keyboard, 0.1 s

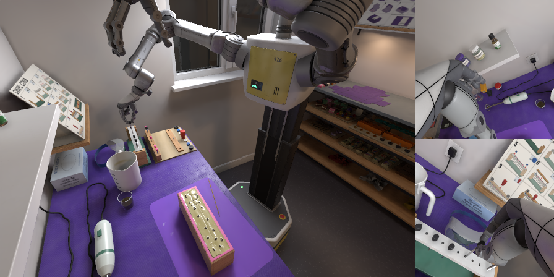R -411 506 877, -5 100 -6, -88 -8 -46, 0, tips 17 40 134, 17 63 135, 7 49 68, -11 47 60. L -150 81 493, 0 100 0, 74 0 67, 104, tips 9 10 133, 25 -112 135, 6 -113 135, -11 -113 131. Base. Camera 687, -1 58 82, 100 1 0

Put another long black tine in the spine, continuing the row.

R> x1
